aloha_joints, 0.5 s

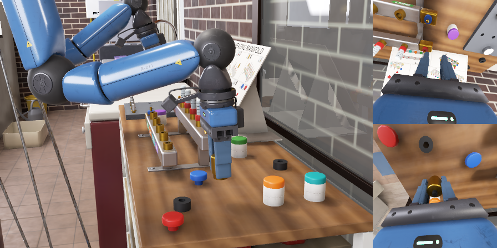R joints 22 5 101 1 -104 -21, 447 -361 974, 5 -1 -100, 1 100 -1, 33. L joints 2 -8 134 2 -108 -2, 415 222 1082, 32 -1 -95, 2 100 -1, 30. Torso joints 834. Base. Camera 245 -1114 1261, 17 95 -25, 98 -19 -2
[0.036, -0.133, 2.343, 0.027, -1.890, -0.042, 0.32, 0.384, 0.093, 1.770, 0.013, -1.818, -0.372, 0.35, 0.834, 0.000, 0.000, 0.000]

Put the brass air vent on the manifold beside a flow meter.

[0.457, -0.163, 2.262, 0.136, -1.830, -0.414, 0.32, 0.097, 0.032, 2.024, 0.010, -1.929, -0.084, 0.25, 0.834, 0.000, 0.000, 0.000]
